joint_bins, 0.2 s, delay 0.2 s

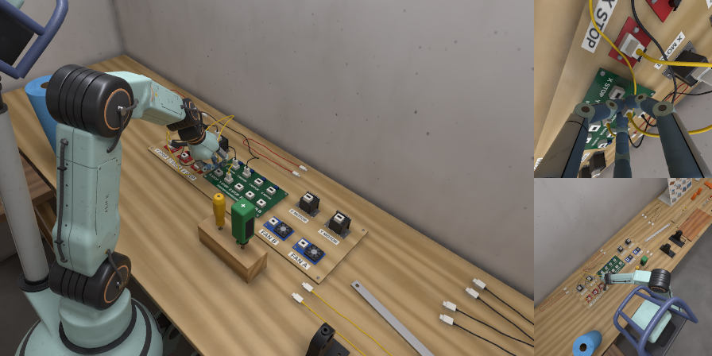R joints -25 3 119 -33 30 48, 436 152 922, 41 -2 -91, 91 4 41, 6, tips 0 -7 144, 12 5 146, -13 6 145. Torso joints 153. Base. Camera -105 -528 1679, 55 47 -69, 68 -73 4

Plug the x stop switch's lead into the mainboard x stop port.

129 131 125 135 131 125 0 128 128 128 127 128 128 129 128 128 128 128 128 128
